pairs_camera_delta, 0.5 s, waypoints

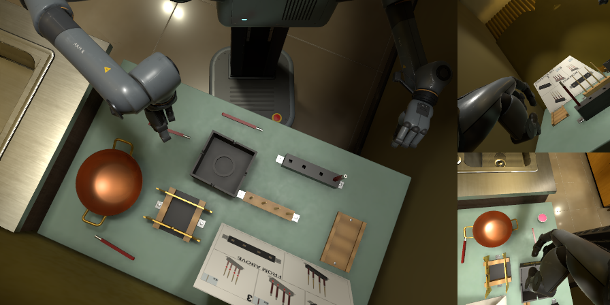R -156 -44 870, 15 75 64, -36 -56 74, 11, tips 17 27 108, 26 65 109, 6 44 75, -13 40 67. L 467 -21 1044, -32 79 53, 27 -46 85, 4, tips 17 -31 107, 25 -60 109, 6 -44 75, -13 -41 67. Base. Camera 1159, 0 -16 -99

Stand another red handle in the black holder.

R: position x=+2 y=-5 z=+99 rotation rx=+20.2 ry=+3.9 rz=+27.0 grip=+1 thumb thumb_x=+0 thumb_y=+0 thumb_z=+0 index index_x=+0 index_y=+0 index_z=+0 middle middle_x=+0 middle_y=+1 middle_z=+0 ring ring_x=+0 ring_y=+0 ring_z=+0 | L: position x=-1 y=+0 z=+0 rotation rx=+0.0 ry=+0.1 rz=+0.0 grip=-1 thumb thumb_x=+0 thumb_y=+0 thumb_z=+0 index index_x=+0 index_y=+0 index_z=+0 middle middle_x=+0 middle_y=+0 middle_z=+0 ring ring_x=+0 ring_y=+0 ring_z=-1 | base forward=+0 left=+0 turn_left=+0.0
